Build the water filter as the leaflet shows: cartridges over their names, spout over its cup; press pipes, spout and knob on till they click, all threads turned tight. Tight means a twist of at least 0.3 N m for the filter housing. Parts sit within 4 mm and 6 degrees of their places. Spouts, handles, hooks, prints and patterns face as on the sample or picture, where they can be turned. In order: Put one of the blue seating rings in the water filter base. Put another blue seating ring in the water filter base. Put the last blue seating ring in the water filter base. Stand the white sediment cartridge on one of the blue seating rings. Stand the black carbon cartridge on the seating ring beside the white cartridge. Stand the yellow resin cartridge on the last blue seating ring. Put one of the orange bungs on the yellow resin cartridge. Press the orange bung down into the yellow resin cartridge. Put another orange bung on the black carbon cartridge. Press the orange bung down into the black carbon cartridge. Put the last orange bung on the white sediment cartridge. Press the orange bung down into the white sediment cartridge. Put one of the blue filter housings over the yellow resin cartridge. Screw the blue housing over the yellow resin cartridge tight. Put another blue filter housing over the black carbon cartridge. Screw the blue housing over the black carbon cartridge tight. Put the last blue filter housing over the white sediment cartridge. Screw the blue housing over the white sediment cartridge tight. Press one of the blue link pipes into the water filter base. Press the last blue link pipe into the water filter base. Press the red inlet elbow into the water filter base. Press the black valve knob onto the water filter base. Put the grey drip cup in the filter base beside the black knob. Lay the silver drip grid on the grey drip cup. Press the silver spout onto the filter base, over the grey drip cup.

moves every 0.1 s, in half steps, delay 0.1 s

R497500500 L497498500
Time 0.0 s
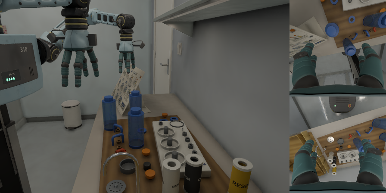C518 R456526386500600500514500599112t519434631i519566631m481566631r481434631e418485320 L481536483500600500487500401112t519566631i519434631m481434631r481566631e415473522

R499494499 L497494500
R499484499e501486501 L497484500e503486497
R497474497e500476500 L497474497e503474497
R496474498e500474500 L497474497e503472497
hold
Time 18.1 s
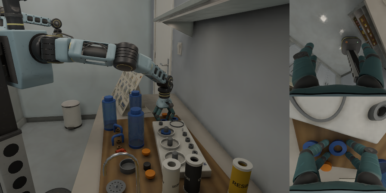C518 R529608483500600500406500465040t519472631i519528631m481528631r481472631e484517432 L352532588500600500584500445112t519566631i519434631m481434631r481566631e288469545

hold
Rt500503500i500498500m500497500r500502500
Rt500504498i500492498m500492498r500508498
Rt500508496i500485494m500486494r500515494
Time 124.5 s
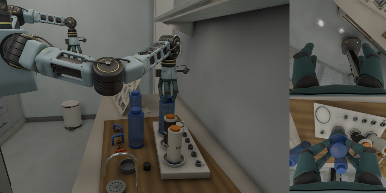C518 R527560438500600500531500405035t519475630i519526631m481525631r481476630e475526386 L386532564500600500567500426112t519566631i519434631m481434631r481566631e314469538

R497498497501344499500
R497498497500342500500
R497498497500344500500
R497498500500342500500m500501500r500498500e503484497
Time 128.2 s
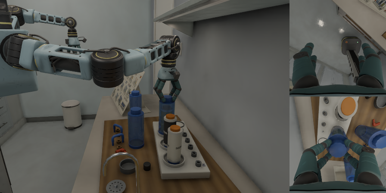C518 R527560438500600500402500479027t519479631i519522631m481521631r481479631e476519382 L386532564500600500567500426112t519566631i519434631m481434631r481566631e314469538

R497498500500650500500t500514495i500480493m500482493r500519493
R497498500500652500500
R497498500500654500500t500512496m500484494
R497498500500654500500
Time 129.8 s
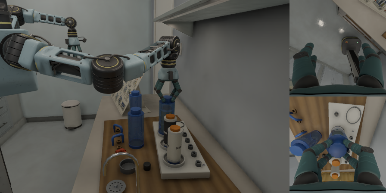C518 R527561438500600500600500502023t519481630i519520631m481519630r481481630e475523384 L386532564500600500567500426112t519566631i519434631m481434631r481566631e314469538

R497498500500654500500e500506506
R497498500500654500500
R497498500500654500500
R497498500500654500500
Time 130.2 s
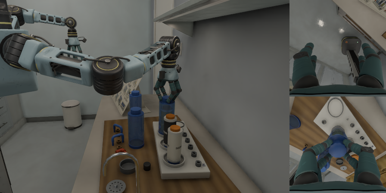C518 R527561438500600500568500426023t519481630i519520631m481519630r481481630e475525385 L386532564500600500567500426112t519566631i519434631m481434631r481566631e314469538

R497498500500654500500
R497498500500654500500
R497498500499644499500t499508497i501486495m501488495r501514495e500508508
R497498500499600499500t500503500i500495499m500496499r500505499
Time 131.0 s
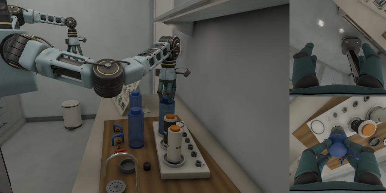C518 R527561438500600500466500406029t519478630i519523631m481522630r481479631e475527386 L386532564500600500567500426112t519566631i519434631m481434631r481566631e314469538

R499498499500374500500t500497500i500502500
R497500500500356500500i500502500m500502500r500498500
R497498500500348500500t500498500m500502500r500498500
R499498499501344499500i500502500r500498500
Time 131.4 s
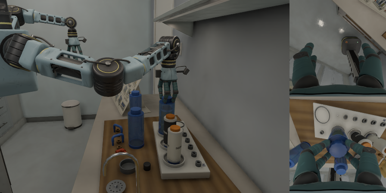C518 R527561438500600500531500405035t519475630i519526631m481525631r481475631e475526386 L386532564500600500567500426112t519566631i519434631m481434631r481566631e314469538

R497498497501342499500r500498500e502484490
R497498497501342501500m500501500
R497500497500344500500
R499498499500344500500
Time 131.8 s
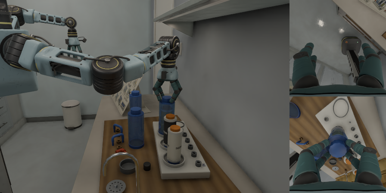C518 R527561438500600500592500462038t519473630i519527631m481527631r481473631e475524384 L386532564500600500567500426112t519566631i519434631m481434631r481566631e314469538

R499500499500344500500
R497498500500342500500
R497498500500342500500
R497498500500342500500
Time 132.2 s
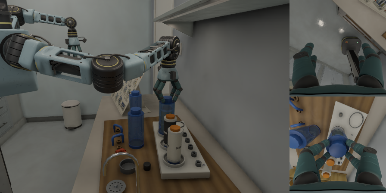C518 R527561438500600500589500545038t519473630i519527631m481527631r481473631e475523384 L386532564500600500567500426112t519566631i519434631m481434631r481566631e314469538

R499498499500344500500
R499500499500344500500e503488500
R499500499500344500500
R497498500500344500500
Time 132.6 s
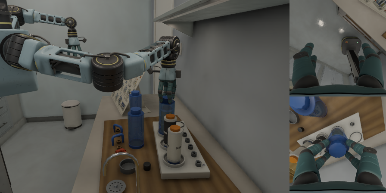C518 R527561438500600500524500597038t519473630i519527631m481527631r481473631e476522383 L386532564500600500567500426112t519566631i519434631m481434631r481566631e314469538

R497498497500344500500
R496498498500342500500
R499498499500342500500
R497498500500342500500
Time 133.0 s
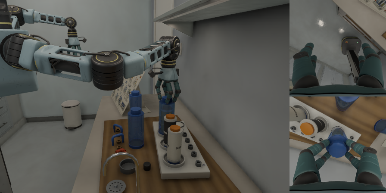C518 R527561438500600500442500582038t519473630i519527631m481527631r481473631e476521383 L386532564500600500567500426112t519566631i519434631m481434631r481566631e314469538

R499498499500344500500
R497500500500344500500
R499498499500344500500e501490501
R499498499501342499500
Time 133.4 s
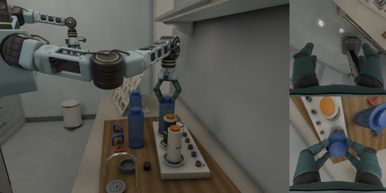C518 R527561438499600500400499510038t519473630i519527631m481527631r481473631e476520383 L386532564500600500567500426112t519566631i519434631m481434631r481566631e314469538

R499498499501350499500
R496498498500390500500
hold
hold
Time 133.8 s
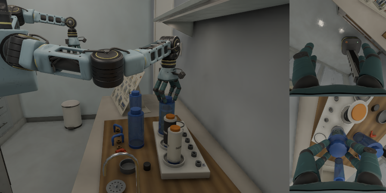C518 R527561438500600500420500440038t519473630i519527631m481527631r481473631e476519382 L386532564500600500567500426112t519566631i519434631m481434631r481566631e314469538

hold
R499500499501498499500
hold
hold
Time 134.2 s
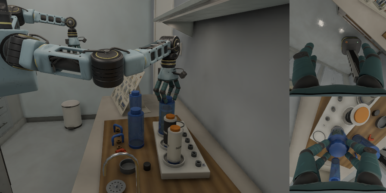C518 R527561438500600500424500435038t519473630i519527631m481527631r481473631e476519382 L386532564500600500567500426112t519566631i519434631m481434631r481566631e314469538

R497498500500500500500
R497498500500502500500t499509500i500495500m500496500r500504500
R497498500500506500500
R499498499500514500500t500504500i500495500r500504500
R499498499500524500500t500498500i500495500m500496500r500504500
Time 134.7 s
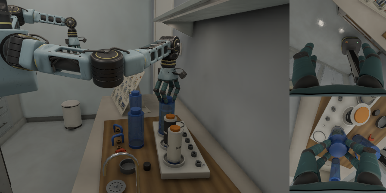C518 R527561438500600500424500436030t519479631i519524631m481525631r481475631e476519382 L386532564500600500567500426112t519566631i519434631m481434631r481566631e314469538

R497498497500542500500i500499500m500496500r500504500
R496500498500564500500i500501500r500504500
R497500500500592500500t500500501i500499500m500499500r500500501
R497500500500618500500t500505499i500491498m500493498r500507498
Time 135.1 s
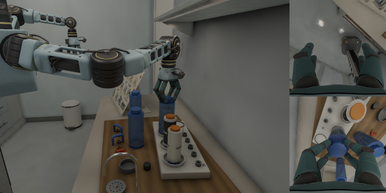C518 R527561438500600500413500452029t519477631i519522631m481522631r481478631e476519382 L386532564500600500567500426112t519566631i519434631m481434631r481566631e314469538

R499500499500638500500t500511497i500483494m500486495r500514495e501500504
R499500499500648500500t500513495i500479492m500481493r500519492
R499498499500652500500m500483494r500518493
R499498499500654500500
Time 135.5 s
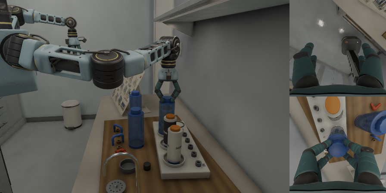C518 R527561438500600500402500518025t519479630i519520631m481519630r481481630e476520382 L386532564500600500567500426112t519566631i519434631m481434631r481566631e314469538

R497498497500654500500
R496498498500654500500
R496498498500654500500
R496498498500654500500
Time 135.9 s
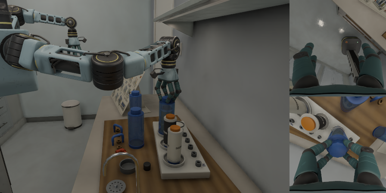C518 R527561438500600500448500585024t519480630i519520631m481519630r481481630e476521383 L386532564500600500567500426112t519566631i519434631m481434631r481566631e314469538

R496498498500654500500e503504509
R496498498500654500500
R496498498500652500500
R497498500500652500500
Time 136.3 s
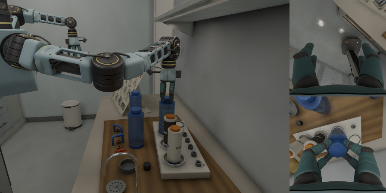C518 R527561438500600500529500596024t519480630i519520631m481519630r481481630e475522383 L386532564500600500567500426112t519566631i519434631m481434631r481566631e314469538

R497498500500654500500
R496498501500654500500e501502507
R496498501500654500500
R497498500500654500500
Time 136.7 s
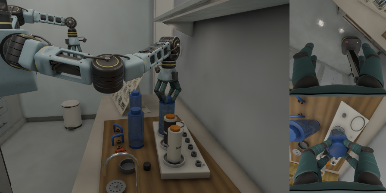C518 R527561438500600500591500542024t519480630i519520631m481519630r481481630e475523384 L386532564500600500567500426112t519566631i519434631m481434631r481566631e314469538

R497498500500654500500
R497498500500654500500
R497498500500654500500
R499498501500654500500
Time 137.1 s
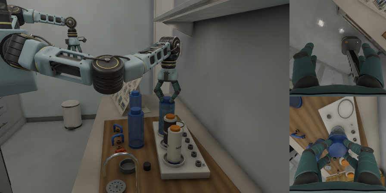C518 R527561438500600500592500460024t519480630i519520631m481519630r481481630e475524384 L386532564500600500567500426112t519566631i519434631m481434631r481566631e314469538

R499498501500652500500
R499498501500652500500e500508508
R499498501499654499500
R499498501499654499500
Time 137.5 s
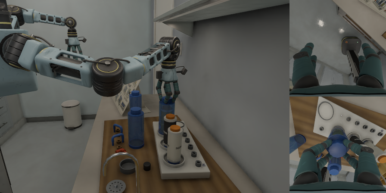C518 R527561438499600500532500405024t519480630i519520631m481519630r481481630e475526385 L386532564500600500567500426112t519566631i519434631m481434631r481566631e314469538

R500498500499626499500t500505499i500490497m500492498r500509498
R499498499501576499500t500499500i500499500m500499500r500499500
R499498499501516499500t500498500i500502500m500502500r500498500
R499498499500466500500t500496500i500504500m500504500r500496500
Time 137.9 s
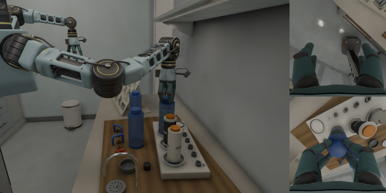C518 R527561438500600500462500407026t519479630i519521631m481520630r481480630e475528386 L386532564500600500567500426112t519566631i519434631m481434631r481566631e314469538

R499498499500422500500t500496500r500496500
R499498499500388500500t500497500
R499498499500362500500t500499500
R499498499500350500500e502486496
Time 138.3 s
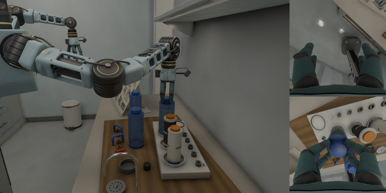C518 R527561438500600500492500400034t519475630i519524631m481523631r481476631e475527386 L386533564500600500567500426112t519566631i519434631m481434631r481566631e314469538

R497500500500344500500
R499500499501344499500
R499498499501344501500
R499498499501344501500
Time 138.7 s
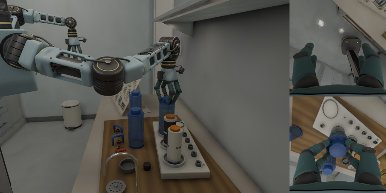C518 R527561438500600500568500427034t519475630i519525631m481524631r481476631e475525385 L386532564500600500567500426112t519566631i519434631m481434631r481566631e314469538

R497498500500344500500i500502500m500502500r500499500
R497498500500342500500t500499500m500503500r500498500e502486496
R496498498501342499500i500502500
R497498497500342500500r500498500
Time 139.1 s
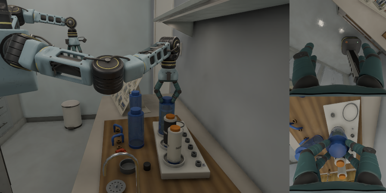C518 R527561438500600500600500503035t519475630i519526631m481525631r481475631e475524384 L386533564500600500567500426112t519566631i519434631m481434631r481566631e314469538

R497498497500344500500t500499501i500501500m500501500
R499500499500344500500
R499500499500344500500
R497498500500344500500
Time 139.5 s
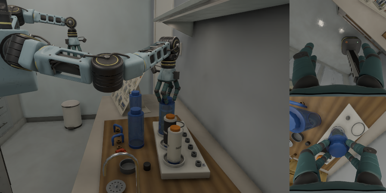C518 R527561438500600500563500578038t519473631i519527631m481526631r481473631e475522383 L386532564500600500567500426112t519566631i519434631m481434631r481566631e314469538

R497498500500342500500m500501500
R497498500500342500500
R499498499500342500500e503490503
R499498499500344500500
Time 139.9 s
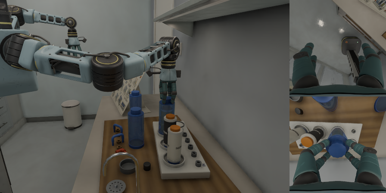C518 R527561438500600500481500598038t519473631i519527631m481527631r481473631e476522383 L386532564500600500567500426112t519566631i519434631m481434631r481566631e314469538

R499498499500344500500
R499498499500344500500
R497500497500344500500
R496500498500342500500
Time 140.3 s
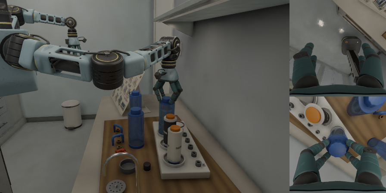C518 R527561438500600500414500550038t519473631i519527631m481527631r481473631e476520383 L386532564500600500567500426112t519566631i519434631m481434631r481566631e314469538

R496498498500342500500
R497498500501342499500e501490499
R499498499501370499500
R499498499501414499500
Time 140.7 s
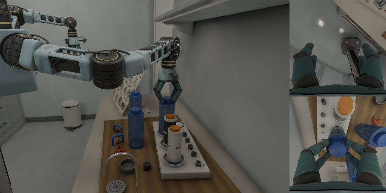C518 R527561438499600500406499467038t519473631i519527631m481527631r481473631e476520383 L386532564500600500567500426112t519566631i519434631m481434631r481566631e314469538

hold
hold
hold
hold
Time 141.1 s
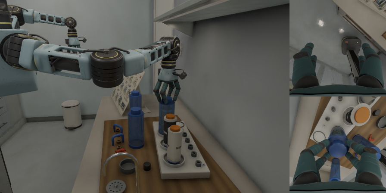C518 R527561438500600500424500435038t519473631i519527631m481527631r481473631e476519382 L386532564500600500567500426112t519566631i519434631m481434631r481566631e314469538

R497498500500504500500t500505500i500495500m500495500r500504500
R497498500500510500500m500491500
R497500500500520500500t500505500m500494500
R499500499500532500500t500505500i500495500m500496500r500504500
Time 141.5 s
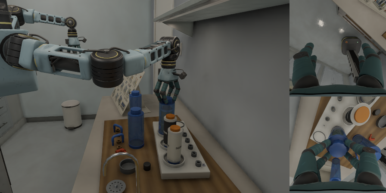C518 R527561438500600500423500437030t519477631i519524631m481522631r481476631e476519382 L386532564500600500567500426112t519566631i519434631m481434631r481566631e314469538

R499500499500554500500t500505500i500495500m500501500r500504500
R499500499500578500500t500501499i500501500
R497500500500606500500t500502499i500498500m500498500r500501500
R497500500500628500500t500506498i500491497m500489497r500507498
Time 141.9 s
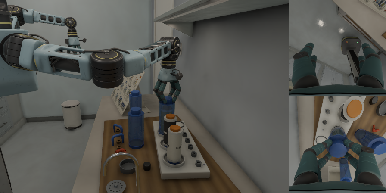C518 R527561438500600500407500463027t519479631i519522631m481523631r481479631e476519382 L386532564500600500567500426112t519566631i519434631m481434631r481566631e314469538

R497498500500644500500t500511496i500483494m500482494r500514495
R497498500500646500500t500514495i500479492m500479492r500518493
R497498500500628500500m500481493e501500504
R497498500500602500500
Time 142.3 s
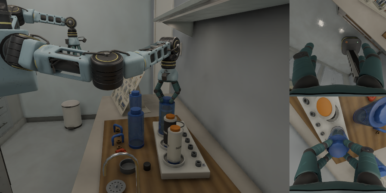C518 R527562438500600500407500537022t519481630i519520631m481520630r481480630e476520382 L386532564500600500567500426112t519566631i519434631m481434631r481566631e314469538

R497498500500582500500t499512496i500481493
R497498500500572500500
R497498500500568500500
R497498500500568500500t499508498i500487496m500488496r500511497
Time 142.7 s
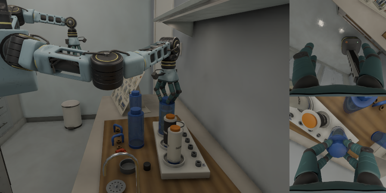C518 R527562438500600500434500575022t519481630i519520631m481520630r481480630e476520382 L386532564500600500567500426112t519566631i519434631m481434631r481566631e314469538

R497498500500568500500
R497498500500568500500
R499498499500566500500r500512496
R499498499500566500500
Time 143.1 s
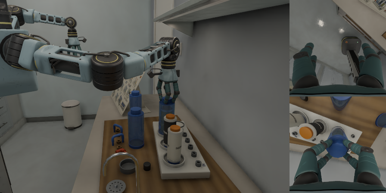C518 R527562438500600500467500594023t519480631i519520631m481520630r481480630e476521383 L386532564500600500567500426112t519566631i519434631m481434631r481566631e314469538

R499498499500566500500
R497498500500568500500
R497498500500568500500
R499498499500568500500
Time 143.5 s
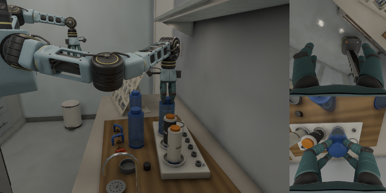C518 R527562438500600500503500600023t519480631i519520631m481520630r481480630e476522383 L386532564500600500567500426112t519566631i519434631m481434631r481566631e314469538

R499498499500566500500
R497498500500566500500
R497498500500566500500e501498504
R499498499500566500500
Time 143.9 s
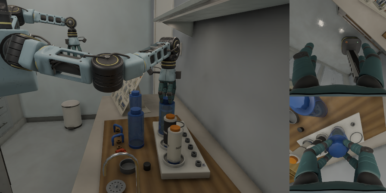C518 R527562438500600500538501592023t519480631i519520631m481520630r481480630e475522384 L386532564500600500567500426112t519566631i519434631m481434631r481566631e314469538

R499498499501568499500
R497498500501568499500
R497498500500568500500
R499498499500566500500
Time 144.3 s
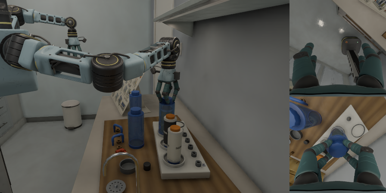C518 R527562438500600500569500572023t519480631i519520631m481520630r481480630e475522383 L386532564500600500567500426112t519566631i519434631m481434631r481566631e314469538

R499498499500566500500
R497498500500566500500
R497498500500568500500
R497498500500568500500
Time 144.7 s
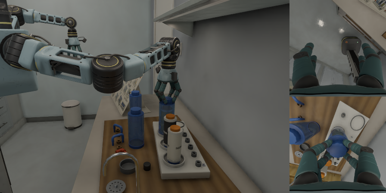C518 R527562438500600500591501542023t519480631i519520631m481520630r481480630e475523384 L386532564500600500567500426112t519566631i519434631m481434631r481566631e314469538

R497498500500568500500
R497498500500566500500
R497498500500566500500
R497498500499566499500e500496500
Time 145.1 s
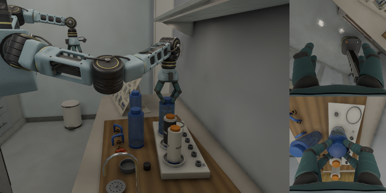C518 R527562438499600500600501507023t519480631i519520631m481520630r481480630e475524384 L386532564500600500567500426112t519566631i519434631m481434631r481566631e314469538

R497498500499566499500
R497498500499568499500
R497498500501568499500
R497498500501568499500
